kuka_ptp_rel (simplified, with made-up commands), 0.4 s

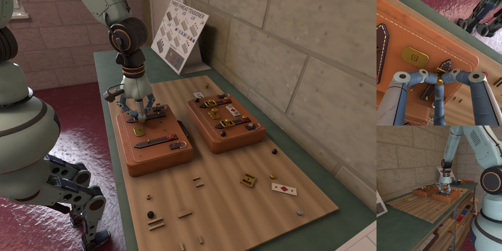R joints 50 23 117 10 36 -128, 261 -332 77, 0 0 -100, 35 94 0, 9, tips 0 -12 132, 11 6 132, -11 6 131. Torso joints 279. Base. Camera 2 -853 503, 52 58 -63, 76 -65 3

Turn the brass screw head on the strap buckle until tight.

PTP_REL {A1 -0.05, A2 -0.16, A3 0.21, A4 -0.05, A5 -0.11, A6 45.03}
GRIP(0.0)
SET_middle({middle_x 1.2, middle_y -1.2, middle_z -1.0})
